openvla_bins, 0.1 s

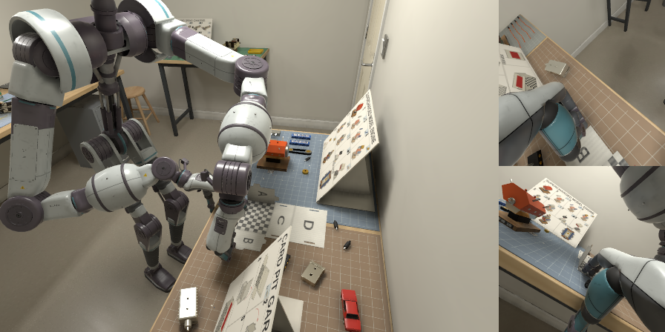R -78 142 1039, 47 78 41, 84 -25 -48, 119, tips 21 -14 152, 30 126 155, 6 130 155. L -54 233 849, 24 51 82, 40 -82 40, 0, tips 30 -54 100, 26 -60 154, 8 -55 93. Base. Camera 702, -4 -81 -58

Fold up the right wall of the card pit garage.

128 128 128 128 128 128 228 128 128 128 128 128 128 128 128 128 129 127 130 128 128 128 0 128 128 128 128 128 128 128 128 128 128 128 128
